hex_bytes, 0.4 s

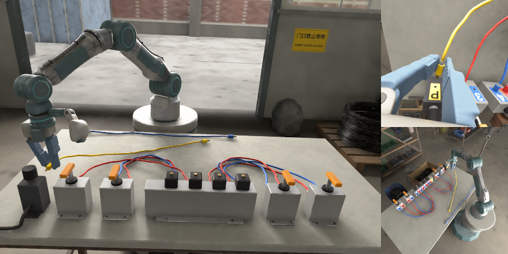R -412 492 782, 9 100 0, 99 -9 -11, 13. Base. Camera 1369, 2 40 91, 100 -4 0

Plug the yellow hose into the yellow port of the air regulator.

6E07F99308358056EAFFF800800800
